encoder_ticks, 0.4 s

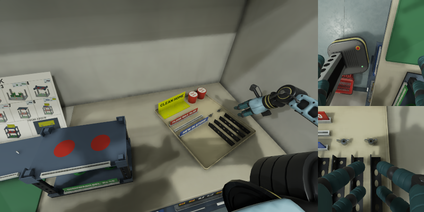R joints 114 121 -121 86 -79 50 -131, 339 -655 966, 58 1 -82, 1 -100 0, 14, tips 19 -15 131, 19 15 131, -19 15 131, -19 -15 131. L joints 98 101 -87 123 -80 99 14, 331 404 1105, -2 -8 -100, 99 -17 0, 112, tips 19 67 131, 19 -66 131, -19 -66 131, -19 66 131. Torso joints 782. Base. Head -32 44. Camera 121 -44 1486, 61 -38 -70, -53 -85 0
3350,3422,666,3030,1147,2621,562,14,19,-15,131,19,15,131,-19,15,131,-19,-15,131,3165,3194,1060,3447,1133,3177,2205,112,19,67,131,19,-66,131,-19,-66,131,-19,66,131,782,0,0,2048,1685,2550

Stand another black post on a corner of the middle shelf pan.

3378,3419,615,3010,1151,2594,542,14,18,-15,131,19,15,131,-19,15,131,-19,-15,131,3164,3194,1059,3447,1132,3175,2205,112,19,67,131,19,-66,131,-19,-67,131,-19,66,131,783,0,0,2048,1685,2550
